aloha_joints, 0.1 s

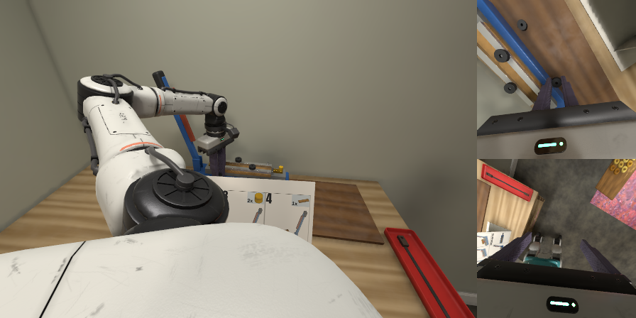R joints 127 14 -84 67 -60 116 -118, 435 -72 460, 0 0 -100, 0 -100 0, 128. L joints 72 121 -91 84 101 -74 94, 128 714 103, 0 0 -100, -74 -67 0, 24. Torso joints 390. Base. Head 80 32. Camera 86 88 561, 15 83 -53, 98 -18 0
[1.255, 2.112, -1.594, 1.467, 1.765, -1.299, 1.635, 0.19, 2.213, 0.247, -1.471, 1.170, -1.052, 2.020, -2.064, 1.00, 0.390, 0.000, 0.000, 0.000, 1.389, 0.560]

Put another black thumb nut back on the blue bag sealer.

[1.241, 2.085, -1.515, 1.394, 1.771, -1.374, 2.065, 0.10, 2.210, 0.249, -1.471, 1.177, -1.052, 2.016, -2.061, 1.00, 0.392, 0.000, 0.000, 0.000, 1.388, 0.559]
